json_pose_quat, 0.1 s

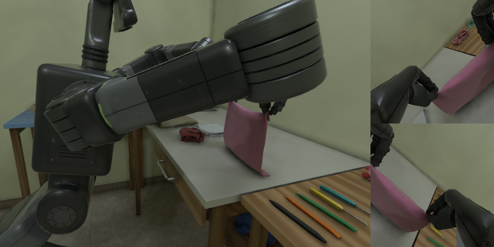R 550 -100 1021, 14 2 -99, 98 17 14, 0, tips 15 40 124, 23 52 126, 2 49 126, -12 47 121, -28 49 110. L 552 106 1022, 14 -3 -99, -97 18 -14, 0, tips 14 -38 124, 22 -49 125, 4 -51 125, -12 -47 121, -28 -49 109. Base. Camera 136 -632 1139, 27 93 -26, 96 -27 4
{"right": {"position": [0.550, -0.100, 1.021], "rotation": [0.045, 0.643, 0.763, 0.052], "gripper": 0.000, "thumb": [0.015, 0.040, 0.124], "index": [0.023, 0.052, 0.126], "middle": [0.002, 0.049, 0.126], "ring": [-0.012, 0.047, 0.121], "little": [-0.028, 0.049, 0.110]}, "left": {"position": [0.552, 0.106, 1.022], "rotation": [0.046, -0.639, 0.766, -0.055], "gripper": 0.000, "thumb": [0.014, -0.038, 0.124], "index": [0.022, -0.049, 0.125], "middle": [0.004, -0.051, 0.125], "ring": [-0.012, -0.047, 0.121], "little": [-0.028, -0.049, 0.109]}, "base": [0.000, 0.000, 0.000]}

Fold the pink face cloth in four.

{"right": {"position": [0.536, -0.100, 1.009], "rotation": [0.043, 0.643, 0.763, 0.050], "thumb": [0.019, 0.071, 0.108], "index": [0.019, 0.032, 0.117], "middle": [0.005, 0.039, 0.121], "ring": [-0.012, 0.047, 0.122]}, "left": {"position": [0.538, 0.107, 1.010], "rotation": [0.042, -0.639, 0.766, -0.050], "thumb": [0.019, -0.070, 0.109], "index": [0.018, -0.031, 0.117], "middle": [0.005, -0.042, 0.121], "ring": [-0.012, -0.048, 0.121]}}
